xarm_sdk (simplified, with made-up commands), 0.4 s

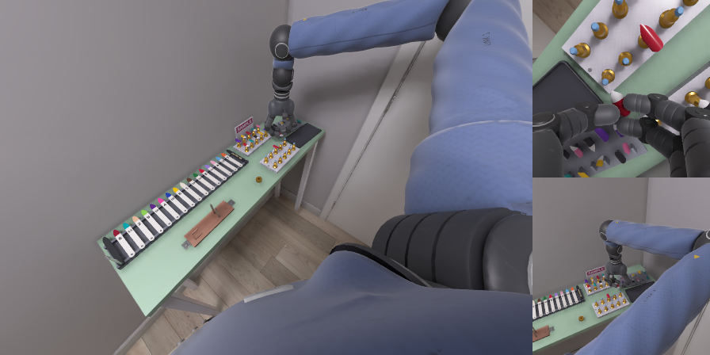R 734 -388 60, 4 -4 -100, 34 94 -2, 0, tips 0 -13 158, 15 12 161, -15 5 159. Base. Camera 126 -39 571, 58 -27 -77, -42 -91 0
arm.set_servo_cartesian([734.1, -388.1, 60.0, -178.9, 2.9, 160.1])
arm.set_gripper_position(0)
arm.move_thumb(0.0, -13.5, 158.5)
arm.move_index(15.2, 11.5, 160.6)
arm.move_middle(-15.2, 5.5, 159.1)
base.move(0.0, 0.0, 0.0)

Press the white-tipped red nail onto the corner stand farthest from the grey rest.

arm.set_servo_cartesian([651.6, -331.7, 66.5, -180.1, 1.2, 165.6])
arm.move_thumb(0.0, -11.5, 157.4)
arm.move_index(15.2, 7.9, 159.0)
arm.move_middle(-15.2, 5.3, 159.2)
base.move(-0.1, 0.0, 0.0)
